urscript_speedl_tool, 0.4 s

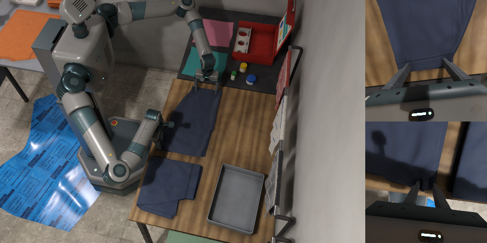R -161 1612 903, 5 100 -1, -22 0 -97, 42. L 106 1617 1270, 0 100 0, -98 0 22, 109. Base. Camera 2436, -2 84 54, 100 2 0

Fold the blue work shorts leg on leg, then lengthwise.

speedl(in_tool([0.008, 0.000, -0.055, 0.07, 0.16, -0.32]), a=5) # right
rq_move(176) # right
speedl(in_tool([0.000, 0.000, 0.000, 0.00, 0.00, 0.00]), a=5) # left
rq_move(37) # left
set_base([0.000, 0.000, 0.000])
